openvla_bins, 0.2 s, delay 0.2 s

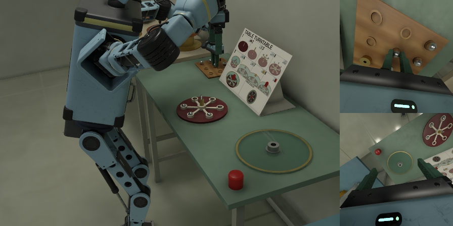R 154 -233 1399, 7 86 50, -8 -50 86, 110. L 255 -278 2322, 8 86 50, -48 -41 78, 20. Base. Camera 976, -7 -86 -50

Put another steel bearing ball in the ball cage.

128 128 128 128 128 128 255 124 112 115 128 128 128 0 128 128 128
